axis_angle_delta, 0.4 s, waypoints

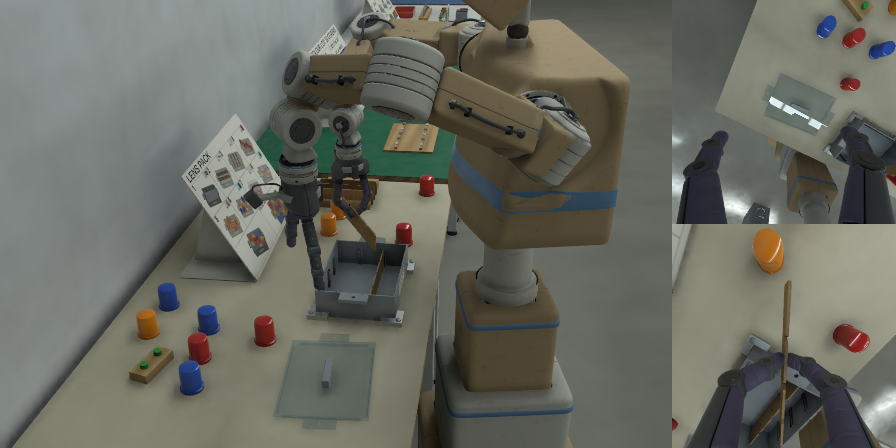R 308 -303 114, -4 0 -100, -95 -32 4, 0, tips 0 -6 145, 0 7 146. L 402 247 307, 0 0 -100, 33 -95 0, 126, tips 0 75 146, 0 -74 147. Base. Camera 339 1329 933, 1 -89 -46, -100 1 -4

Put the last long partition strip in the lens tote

right position: 1.4 14.0 -0.2; rotation: -0.05 0.08 -1.00 16.4; gripper: 0.1; thumb: 0.0 2.4 -1.5; index: 0.0 -3.8 -2.7
left position: 0.0 0.2 0.0; rotation: -0.97 0.20 -0.11 0.1
base: 0.0 0.0 0.0
